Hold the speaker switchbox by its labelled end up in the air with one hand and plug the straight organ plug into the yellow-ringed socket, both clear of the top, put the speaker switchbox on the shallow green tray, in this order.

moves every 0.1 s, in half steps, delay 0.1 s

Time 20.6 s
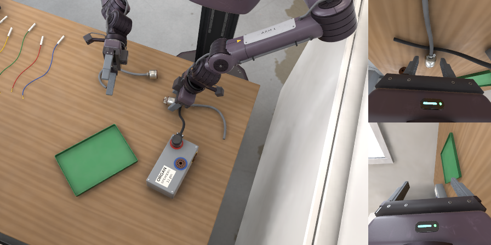C564 R454728392490516402495599516110e437727533 L504760399457590509478499402056e598658400

L498510500
hold
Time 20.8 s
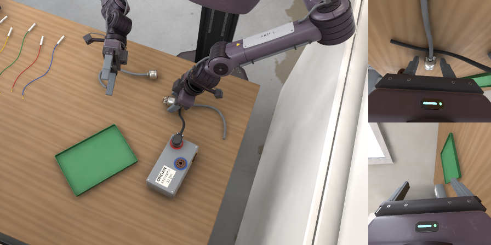C564 R454728392490516402495599516110e437727533 L503761399457590509478499402056e597659400

hold
hold
L502500502500500500460
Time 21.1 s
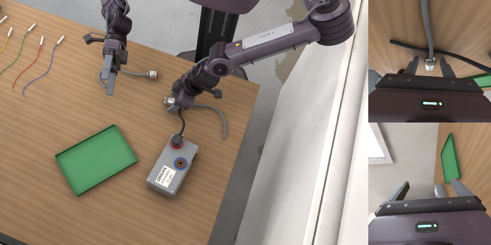C564 R454728392490516402495599516110e437727533 L503761399457590509478499402056e597659400

L502500502500500500460
L502498502500500500460
L502498502
hold
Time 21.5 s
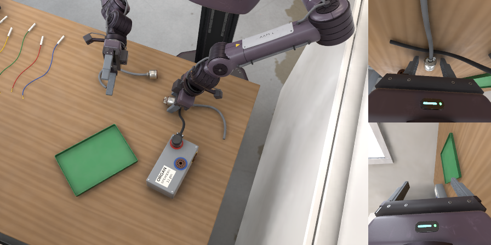C564 R454728392490516402495599516110e437727533 L503761399457590509478499402054e597659400

L502500502500500500460
L502498502500500500468
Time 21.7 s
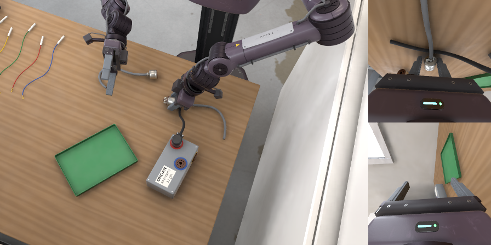C564 R454728392490516402495599516110e437727533 L503761399457590509478499402031e597659400

hold
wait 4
R508498492501498506500 L502494502
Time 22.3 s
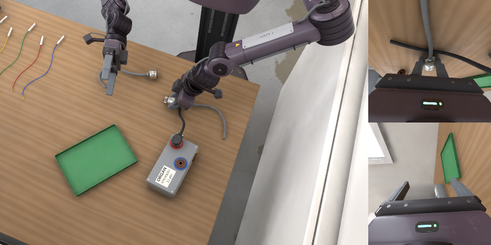C564 R454728392490516402495599516110e437727533 L503761399457590509478499402030e597659400

R514500480505498511500 L502486502
R524502462509500521500 L502476502
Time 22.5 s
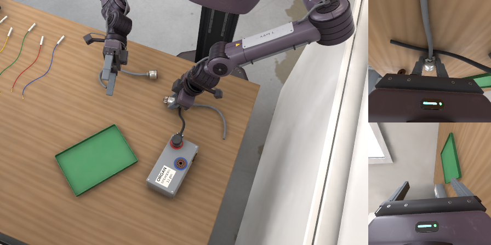C564 R455728390490516402492598517110e436728530 L503761399457590509478499402030e598658400

R535504445514500528500 L502466502e504480507
R545506428520498534500 L502452500e507472511
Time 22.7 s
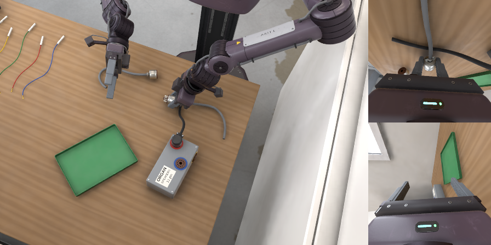C564 R458729385488519403483596521110e436733521 L503758399457590509478499402030e599656401

R552506421525496539500 L502444500e511470512
R554506420530494541500 L506438499e514470515
